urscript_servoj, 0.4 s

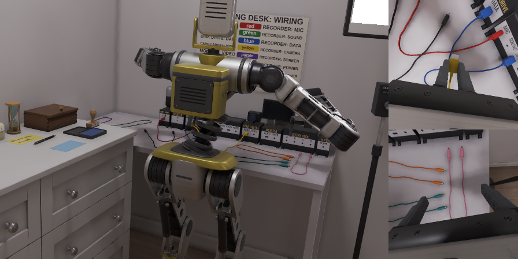R joints -9 58 6 132 52 -82 23, 384 -321 882, 46 8 -88, 17 -99 0, 110. L joints 89 41 -113 109 58 -81 124, 454 224 829, 29 31 -90, 74 -68 0, 18. Torso joints 391. Base. Camera -1416 -510 1346, 90 35 -26, 38 -92 8
servoj([-0.1493, 1.0162, 0.1046, 2.2997, 0.9141, -1.4248, 0.3956]) # right
rq_move(0) # right
servoj([1.5471, 0.7094, -1.9789, 1.9066, 1.0150, -1.4112, 2.1704]) # left
rq_move(214) # left
set_torso([0.391])
set_base([0.000, 0.000, 0.0000])

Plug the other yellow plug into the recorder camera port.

servoj([-0.1487, 1.0169, 0.1061, 2.3007, 0.9163, -1.4260, 0.3960]) # right
servoj([1.5662, 0.6470, -1.9903, 1.8669, 0.9860, -1.2911, 1.9352]) # left
rq_move(255) # left
set_base([0.000, 0.000, 0.0001])
